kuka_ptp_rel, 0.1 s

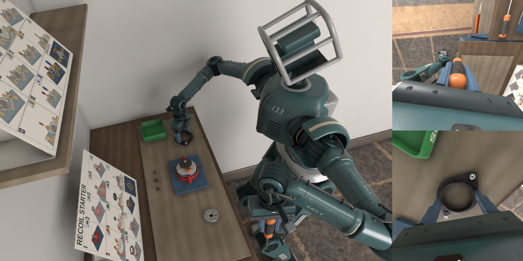R joints 61 67 -76 105 -105 80 -97, 420 -337 30, 1 0 -100, -70 -71 -1, 78. L joints 111 89 -83 124 106 -115 116, 296 390 283, -1 4 -100, 98 -20 -2, 29. Torso joints 403. Base. Camera 523 754 1030, -12 -74 -67, -97 24 -10

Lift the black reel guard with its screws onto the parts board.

R: GRIP(71.5)
L: GRIP(0.5)
